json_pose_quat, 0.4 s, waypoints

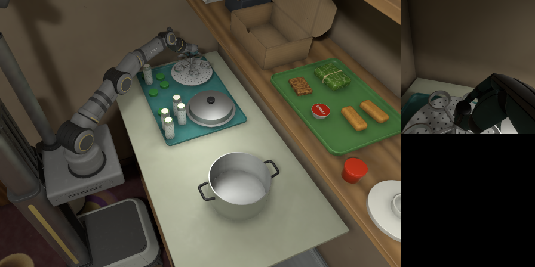R 656 387 975, 17 47 -87, 94 -35 0, 11, tips 11 22 104, 13 54 105, 6 37 54. Base. Camera 192 -879 1952, 24 60 -76, 93 -38 -1
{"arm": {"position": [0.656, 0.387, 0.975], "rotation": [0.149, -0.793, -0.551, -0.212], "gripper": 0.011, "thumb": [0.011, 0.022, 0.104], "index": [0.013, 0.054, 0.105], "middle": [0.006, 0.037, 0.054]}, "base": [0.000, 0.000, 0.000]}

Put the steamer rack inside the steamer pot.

{"arm": {"position": [0.649, 0.326, 1.037], "rotation": [0.142, -0.811, -0.525, -0.216], "gripper": 0.000, "thumb": [0.014, 0.039, 0.099], "index": [0.015, 0.037, 0.099], "middle": [0.006, 0.038, 0.053]}}
